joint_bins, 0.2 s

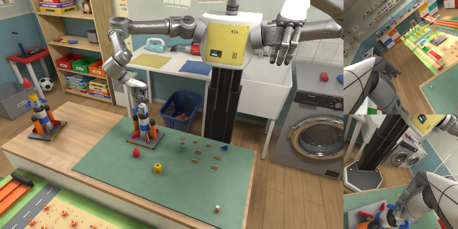R joints 65 77 -67 104 129 -75 -100, 541 -318 223, 13 11 -99, -64 77 0, 0, tips 16 37 135, 18 54 135, 7 48 68, -12 47 60. L joints 94 69 -51 110 83 -97 61, 631 237 595, 0 0 -100, -100 0 0, 104, tips 9 10 133, 25 -112 135, 6 -113 135, -11 -113 131. Torso joints 855. Base. Camera 1328 197 830, -74 -32 -59, -39 92 -1

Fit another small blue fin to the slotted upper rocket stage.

128 128 128 128 128 128 128 0 128 127 128 128 129 129 128 128 128 128 128 128 128 128 128 128 128 128 128 255 128 128 128 128 128 128 128 128 128 128 128 128 128 128 128 128
